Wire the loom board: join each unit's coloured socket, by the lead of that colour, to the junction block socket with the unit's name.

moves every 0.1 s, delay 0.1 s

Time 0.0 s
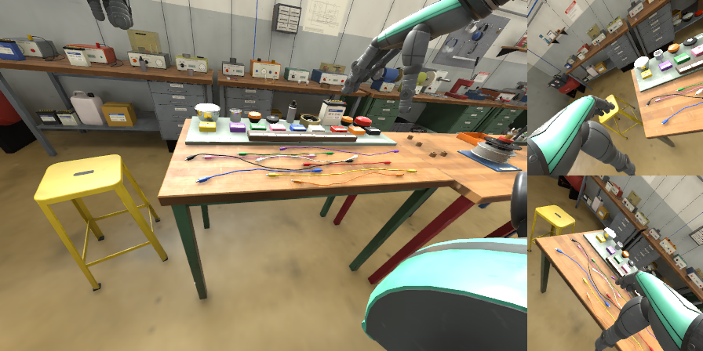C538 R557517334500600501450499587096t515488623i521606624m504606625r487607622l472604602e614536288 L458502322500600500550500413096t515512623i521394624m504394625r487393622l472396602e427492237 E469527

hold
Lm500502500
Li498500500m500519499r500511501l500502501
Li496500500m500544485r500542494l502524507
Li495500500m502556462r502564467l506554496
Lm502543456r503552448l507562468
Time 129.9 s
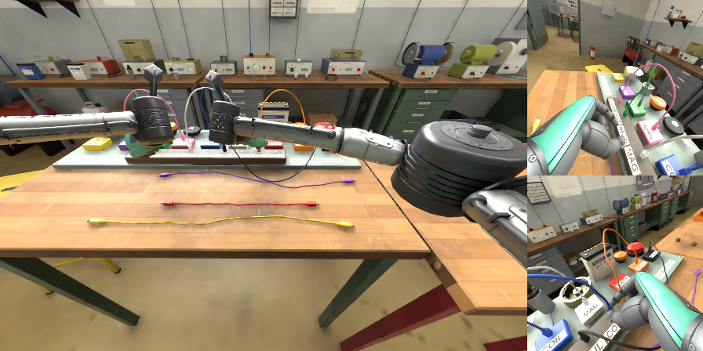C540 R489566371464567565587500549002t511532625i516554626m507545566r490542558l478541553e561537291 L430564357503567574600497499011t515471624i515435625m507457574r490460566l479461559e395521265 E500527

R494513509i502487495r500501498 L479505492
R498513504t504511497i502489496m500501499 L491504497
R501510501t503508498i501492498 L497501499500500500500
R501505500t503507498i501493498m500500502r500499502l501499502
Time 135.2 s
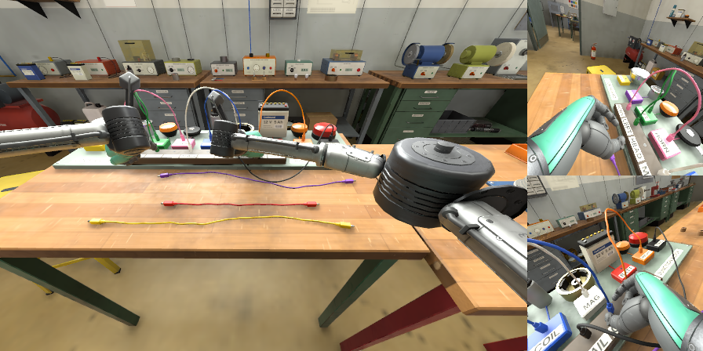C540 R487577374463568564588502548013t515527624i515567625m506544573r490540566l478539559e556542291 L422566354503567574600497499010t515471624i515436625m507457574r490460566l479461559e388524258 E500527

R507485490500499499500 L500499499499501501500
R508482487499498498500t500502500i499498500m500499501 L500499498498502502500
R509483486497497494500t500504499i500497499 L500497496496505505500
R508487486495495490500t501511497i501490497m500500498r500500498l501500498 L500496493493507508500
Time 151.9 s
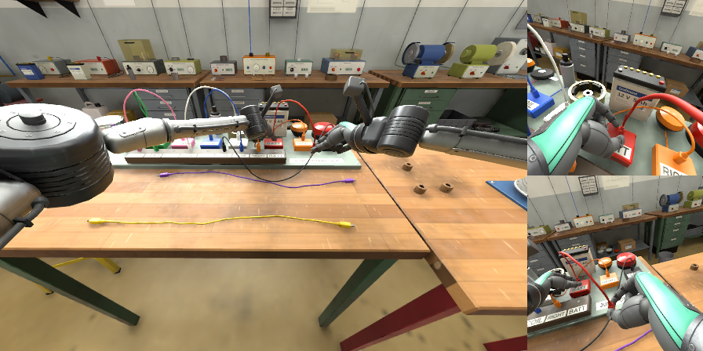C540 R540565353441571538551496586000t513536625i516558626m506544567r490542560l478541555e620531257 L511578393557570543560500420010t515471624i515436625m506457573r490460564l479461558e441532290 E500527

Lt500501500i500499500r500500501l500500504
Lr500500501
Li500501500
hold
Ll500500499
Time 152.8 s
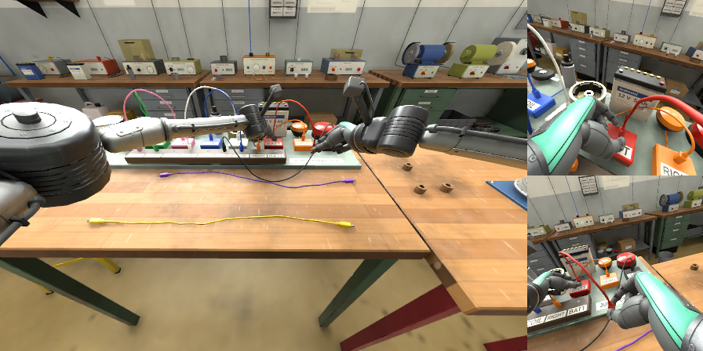C540 R540565353441571538551496586000t513536625i516558626m506544567r490542560l478541555e619531257 L510577392557570543560500420013t515473624i515433625m506456574r490460566l479461561e440532290 E500527

R497497501 L491480488t500498500i500502500
R492494508 L494478478501500500500t500496499i500503499r500500499
R485494515e487492517 L498480468t500498500i500501500r500500499e476483492
R478497522 L495483459t500498500i500502500e472481489
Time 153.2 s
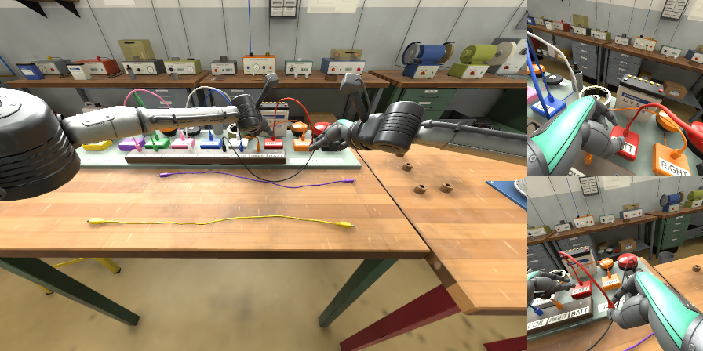C540 R539564355441571538551496586000t513536625i516558626m506544567r490542560l478541555e618531258 L508570387557570543560501420011t515472624i515435625m506456574r490460566l479461560e433527289 E500527

R473501525 L487486454t501495499i501506499m500500498r500500498l500500498e465483485
R470505526t502505498 L477489453t501500500i500501500m500500501r500500501l501500500e459487481
R469507524t502506498i501494498r500500499l501500499 L470494455t500502500i499499500m500500501r500500501e456494478
R469507522t502507498i501493498m500500499 L465499459m500500501l500500501e456497475
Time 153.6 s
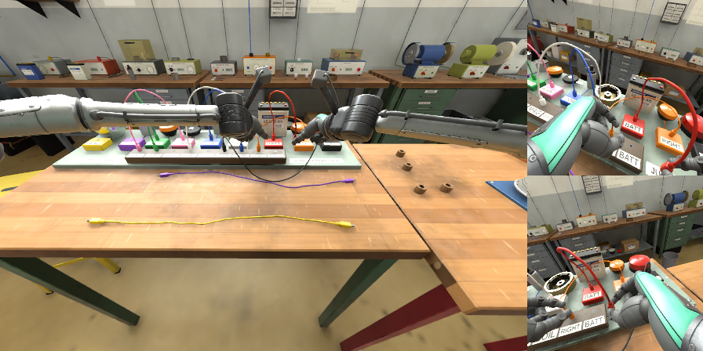C540 R527565366441571538551497586000t514536624i516558626m506544567r490542560l478541555e609529269 L501564367557570544560501420006t516468624i516438625m506457574r490460565l479461559e419521283 E500527

R470508520t501508497i501492497m500501498r500500498l501500498 L464503464e459501474
R477510515t501509497i501491497m500500497r500501497l500501498 L470506474e468503478
R486512509500501500500t501510497m500500497 L479506484
R494512504t501509498i501492498m500501498r500501498l500501498 L490505493
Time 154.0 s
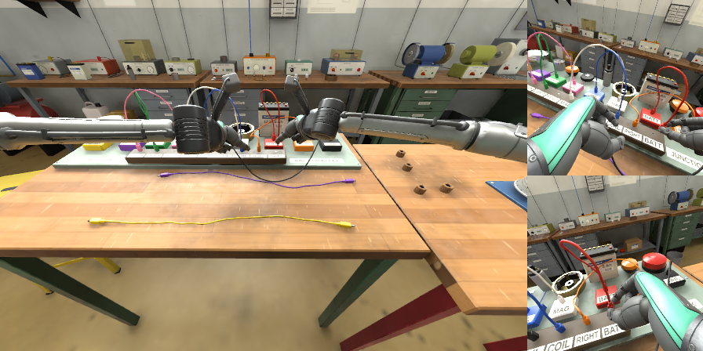C540 R517568373441571538551497586000t514536624i516558625m507544566r490542558l479541553e598530278 L489564355557569544560501420010t515471624i515436625m506456574r490460566l479461560e403521273 E500527

R498510501t501506499i501495499m500501499l500500499 L497502498
R500506500t501504499i501496499m500500501r500500501l501499501
Rm500499503r500499502 L500500500500500499500
Rr500499503l501499502
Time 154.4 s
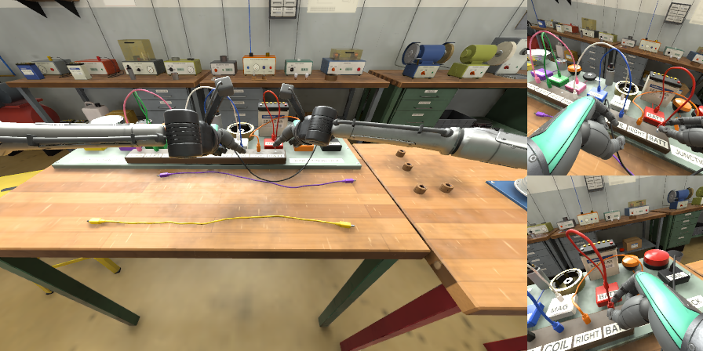C540 R515572374441571538552497586001t514536625i516558626m507545564r490542557l478541552e596532280 L486566353557570544560501420010t515471624i515436625m506456574r490460566l478461560e400521271 E500527

Rm500500503
hold
R501500500
R501501500499500500500
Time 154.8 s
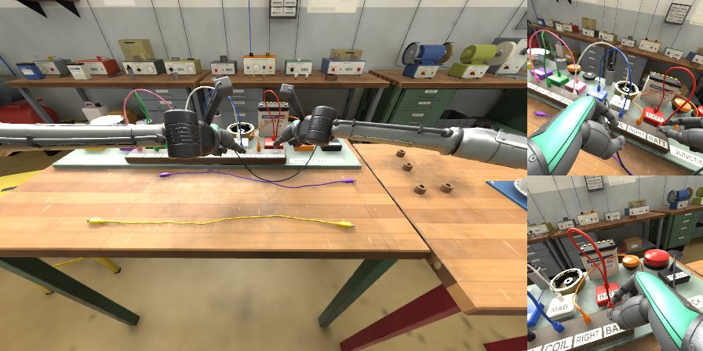C540 R515572374441571538552497586001t514535624i516558626m507544567r490542560l479540554e596532280 L486566353557569544560501420010t515471624i515436625m506456574r490460566l478461560e400522271 E500527

R500503500498500499500
R500504500
R500504500499500499500
R500505500499500499500
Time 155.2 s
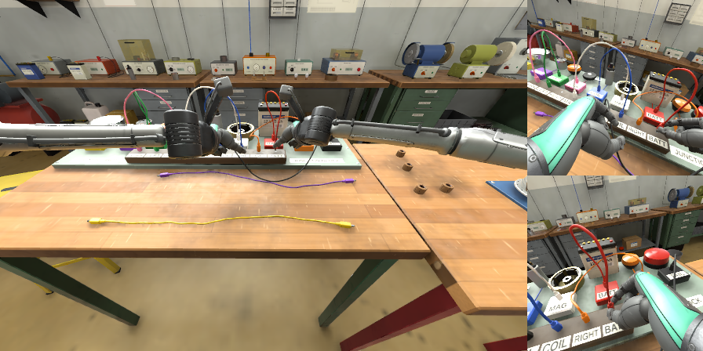C540 R515573374442572537552498586001t514535624i516558626m507544568r490542560l479540554e595532280 L486566353557569544560501420010t515471624i515436625m506456574r490460566l478461560e400522271 E500527

R500504499
R500503499
hold
R500502500t500506498i500495498l500500501
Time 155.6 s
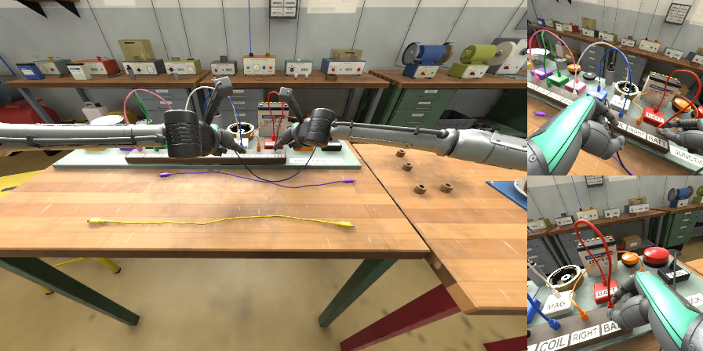C540 R516575374442573537552498586001t514536624i516558626m507544568r490542560l479540554e595532280 L486566353557569544560501420010t515471624i515436625m506456574r490460566l478461560e400522271 E500527

Rt500507498i500494498m500500499l500501500
Rt501508498i501493498m500500498r500500499l500500499
Ri502491497m500500497r500501498l500501498
Rt501509497i502490497m500500497r500501497
